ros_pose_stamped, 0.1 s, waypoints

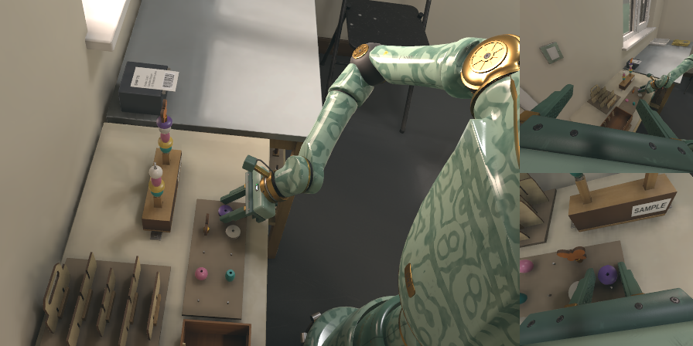R 485 -222 27, 72 4 -70, 6 -100 1, 40. L 375 286 487, 63 -70 -34, -78 -53 -34, 110. Camera 497 376 953, -7 -61 -79, -99 -4 12
right_pose: {position: {x: 0.4846, y: -0.2221, z: 0.0271}, orientation: {x: -0.920, y: -0.031, z: -0.390, w: 0.008}}
right_gripper: {position: 0.0403}
left_pose: {position: {x: 0.3751, y: 0.2860, z: 0.4873}, orientation: {x: 0.673, y: -0.465, z: 0.559, w: 0.135}}
left_gripper: {position: 0.1100}

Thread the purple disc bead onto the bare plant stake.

right_pose: {position: {x: 0.4845, y: -0.2222, z: 0.0262}, orientation: {x: -0.920, y: -0.034, z: -0.390, w: 0.008}}
left_pose: {position: {x: 0.3750, y: 0.2868, z: 0.4873}, orientation: {x: 0.675, y: -0.461, z: 0.560, w: 0.132}}
